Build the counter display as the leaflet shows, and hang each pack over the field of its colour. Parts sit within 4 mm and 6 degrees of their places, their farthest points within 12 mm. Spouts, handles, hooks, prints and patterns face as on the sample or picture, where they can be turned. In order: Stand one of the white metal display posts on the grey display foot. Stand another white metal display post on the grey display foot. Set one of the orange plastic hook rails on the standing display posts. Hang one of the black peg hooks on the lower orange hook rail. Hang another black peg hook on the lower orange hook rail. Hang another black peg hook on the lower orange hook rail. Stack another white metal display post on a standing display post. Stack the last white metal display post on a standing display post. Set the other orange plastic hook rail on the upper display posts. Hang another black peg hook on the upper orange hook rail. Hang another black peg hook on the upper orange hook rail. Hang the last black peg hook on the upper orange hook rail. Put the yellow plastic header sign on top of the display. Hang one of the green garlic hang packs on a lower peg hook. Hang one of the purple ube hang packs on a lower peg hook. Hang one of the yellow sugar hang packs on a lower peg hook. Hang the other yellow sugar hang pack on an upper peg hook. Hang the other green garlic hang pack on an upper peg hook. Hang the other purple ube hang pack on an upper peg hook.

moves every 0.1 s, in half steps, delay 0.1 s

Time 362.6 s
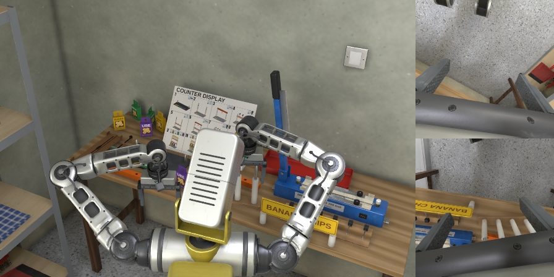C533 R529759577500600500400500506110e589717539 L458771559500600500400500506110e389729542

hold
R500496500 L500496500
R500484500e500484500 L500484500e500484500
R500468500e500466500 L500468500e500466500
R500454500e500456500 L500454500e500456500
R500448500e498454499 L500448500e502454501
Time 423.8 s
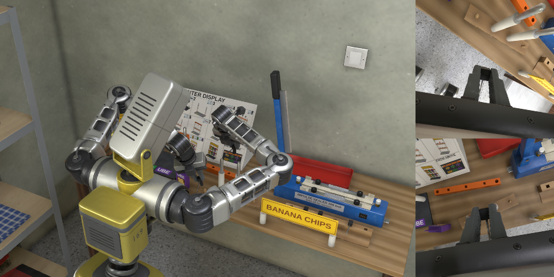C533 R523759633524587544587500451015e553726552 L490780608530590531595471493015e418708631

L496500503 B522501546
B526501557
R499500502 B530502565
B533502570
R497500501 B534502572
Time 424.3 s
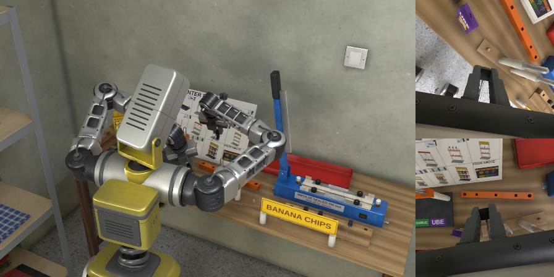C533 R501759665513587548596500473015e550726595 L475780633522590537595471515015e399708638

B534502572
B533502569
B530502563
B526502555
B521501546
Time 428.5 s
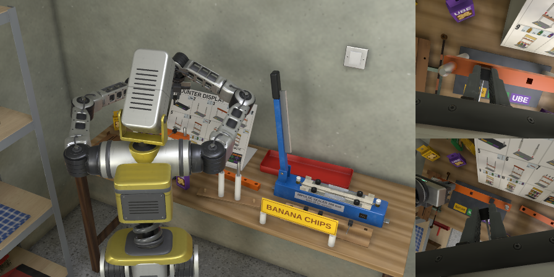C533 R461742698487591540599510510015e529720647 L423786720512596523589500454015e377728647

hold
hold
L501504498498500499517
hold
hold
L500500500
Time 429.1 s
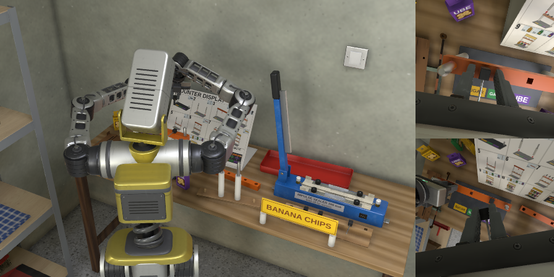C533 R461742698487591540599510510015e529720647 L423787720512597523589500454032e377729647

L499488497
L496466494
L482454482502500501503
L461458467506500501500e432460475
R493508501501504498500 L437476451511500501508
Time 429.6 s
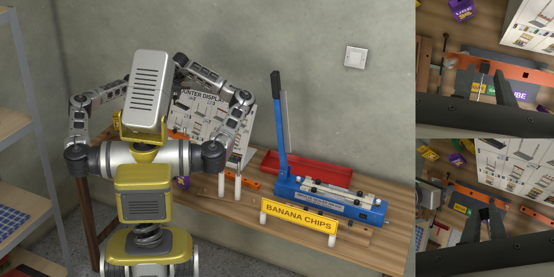C533 R461742698486591540599510510015e529720647 L421781718512596523589500454033e373725646

R484520505502512496500 L416496436514500503500
R470538512503520495500 L405508430516500504506
R457556514504530496500 L407510431515498501500
R449570517505536494500 L422510441513500502503
R444578519506540492500 L444508454510500503500
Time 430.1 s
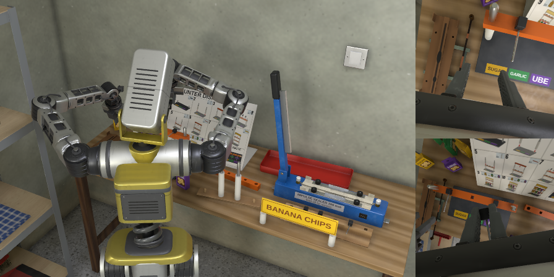C533 R453752701498590544599506492015e517723651 L396779700510592538590509456050e339720626

R446576518506540492500 L467506472
R450570515506538492500
R458558513505532494500 L498500499500500500500
R469542509504522496500
R481524506504512497500
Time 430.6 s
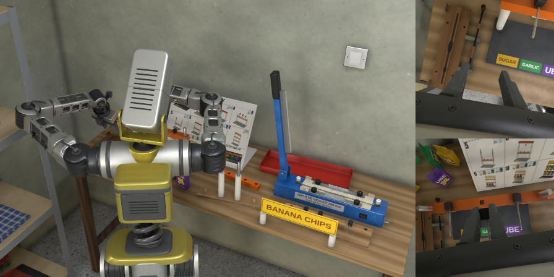C533 R440771705520587545591500459015e495729654 L390780695509590542589511457050e335721621

hold
hold
hold
hold
R507510517500502500500
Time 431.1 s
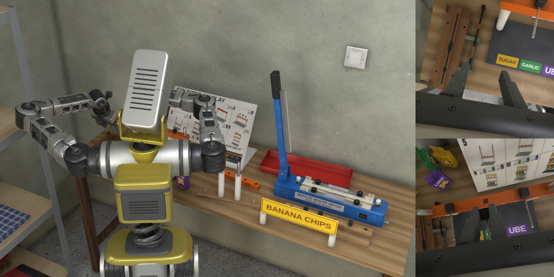C533 R438773705522586545590500456015e493729654 L390780695509591541589511457050e335721621

R515520532
R514526529
R509526518
R504524509500502500500
R501522503
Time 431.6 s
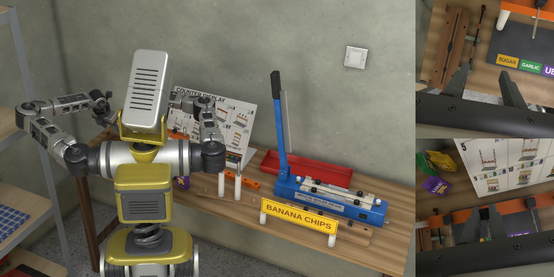C533 R441779711523586545589500455015e493733654 L390780695509591541589511457050e335721621

R498522499
R499524497
R500526500
R498526499
hold
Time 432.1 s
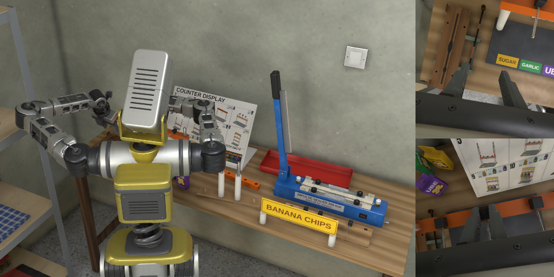C533 R441785711523586545589500454015e493735654 L390780695509591541589511457050e335721621

R501504498
hold
R500504500497500501500
hold
hold
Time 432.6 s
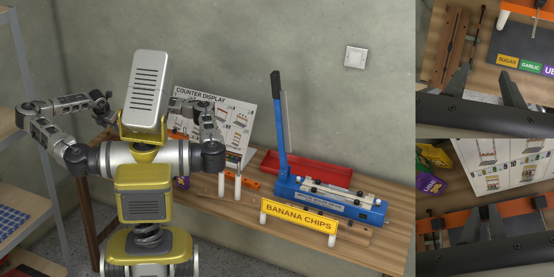C533 R441786711523587544589500454015e493736654 L390780695509591541589511457050e335721621

R501504498500500500517
hold
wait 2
R501500498
R497486492
R495468484
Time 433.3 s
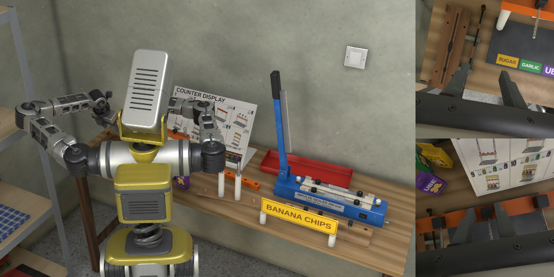C533 R441786711523587545589500454032e493736654 L390780695509591541589511457050e335721621

R497452470498496499500
R505448453497492501500 L504500497500502500500
R524454434495488502500 L520500487497512501500
R543462419493482501497 L540500473492524503500
R551466411493478501500 L564500456487540503500
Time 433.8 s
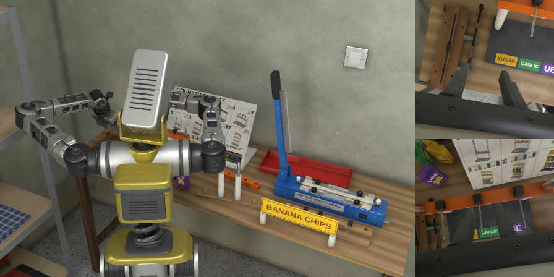C533 R444774698519588544592500461032e505729654 L393780693511591539586511451050e336721622

R553464408492478503500e583474486 L585502442483552503500e524490523
R551464407492480503500e580456479 L590502435483556503500e534490530
R550466409490480502500e573452474 L587500438483552503500e536494531
R548468412490480502500e565468472 L567502451486542502500e531498527
R544472421491480500500e557484475 L546502467491528500500
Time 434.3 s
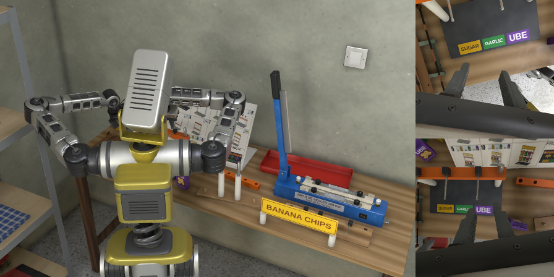C533 R458764673508591541598500481029e527720648 L416780677522596517554503416050e344719630

R533478438494486499500 L523500485496514500500
R520484459496490500500
R510492480 L500500500
hold
R500500500
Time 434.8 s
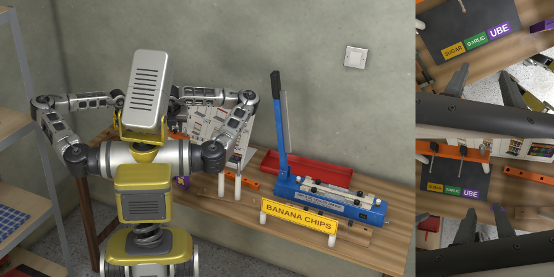C533 R464760661503592538600500491029e534719645 L420780674523597512546500411050e346719631

hold
B500500499
B499500494
B497500484
B495500472
R503500499 B494500461
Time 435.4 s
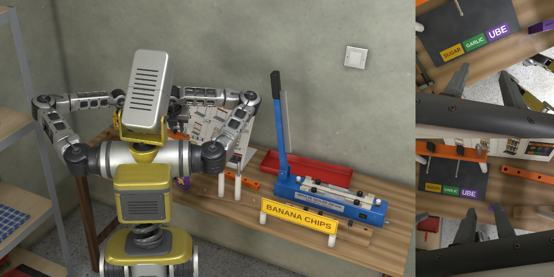C533 R466760660505592538599500489029e535719642 L422780674523597511544500410050e347719633

B493500451
L502500501500502500500 B492501443
R501500498 L503500499 B490501436
B489501430
B489501426
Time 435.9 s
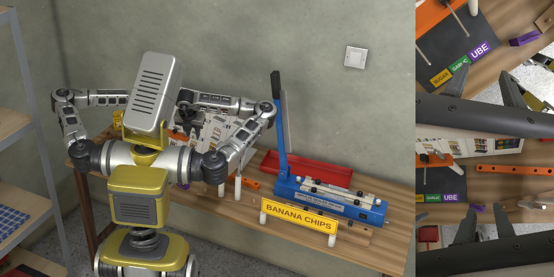C533 R487760648513592536594500467029e552719612 L448780672525597506522500402050e367719650

B489501424
B489500424
L500500500 B489500426
B489501430
B490501435
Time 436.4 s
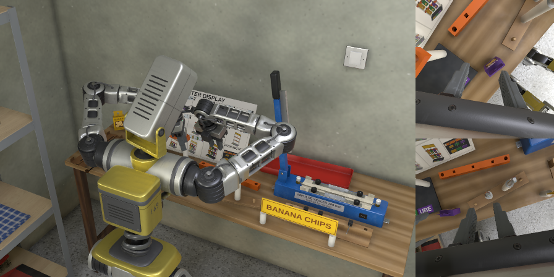C533 R509760626522592531581500441029e561719573 L478780660526597498493500400050e395719663

B491501441
B493500449
B494500459
L499500502 B495500470
R499500502 L497500501 B497500481
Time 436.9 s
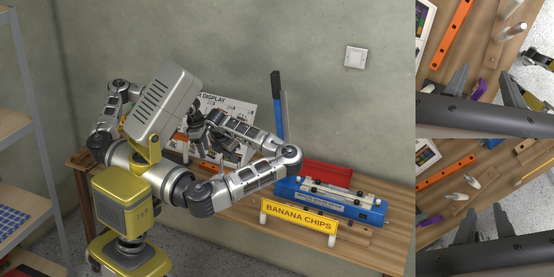C533 R520760608528592526568500426029e560719549 L496780648525597493473500404050e413719667

L497500501 B499500492
L499500502
R499500502 L499500502
hold
hold
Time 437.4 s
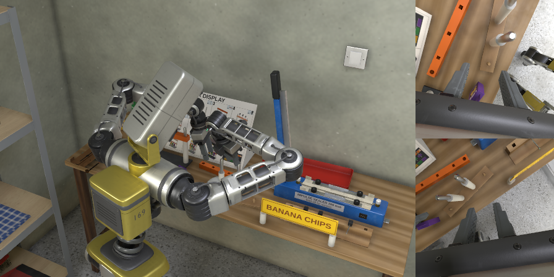C533 R521760606529592525566500425029e560719547 L498780647525597493471500404050e414719667

R523510498500496500500 L518498482
R549524495499494502500 L534498463
R579538490496490503500 L542498456
R597546488496486503500 L537498462
R608550489496486503500 L521498477
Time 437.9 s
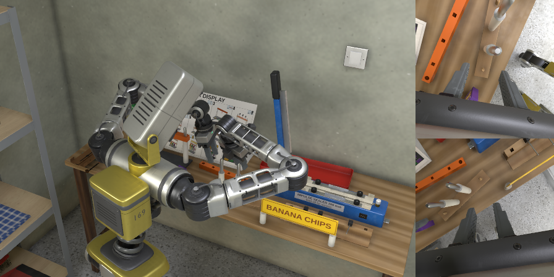C533 R534766605526593525570500429029e565726533 L505780639525597493471500404050e424718665

R613552489496486503500
R614552487496484503500
R614552487496484503500
R614554487496484503500
R614554487496484503500e499514470
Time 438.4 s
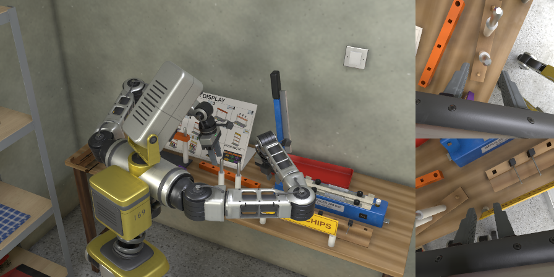C533 R562779602520595525579500438029e566734518 L506780637525597493471500404050e425718665

R614552487497484501500
R613550489497484501500
R608552489496484503500
R600548492496486503500
R579536494497490501500
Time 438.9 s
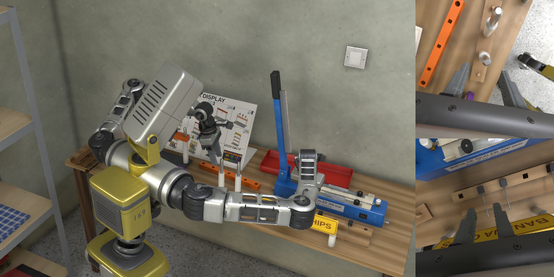C533 R596795598513596524588500452029e566740517 L506780637525597493471500404050e425718665

R553524497498492499500
R524510501
R506502501500498500500
hold
hold
